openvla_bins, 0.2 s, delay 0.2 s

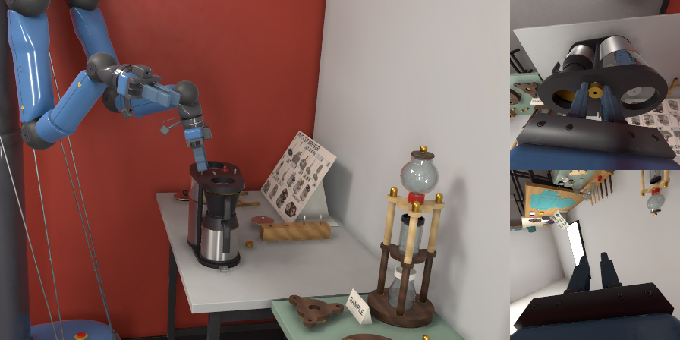R -196 -163 1373, 81 40 -44, 54 -20 82, 23. L -160 -15 1813, 20 94 27, 0 -28 96, 26. Base. Camera 781, 7 -96 -28

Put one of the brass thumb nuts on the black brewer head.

128 128 128 128 128 128 63 128 129 128 129 128 129 0 128 128 128
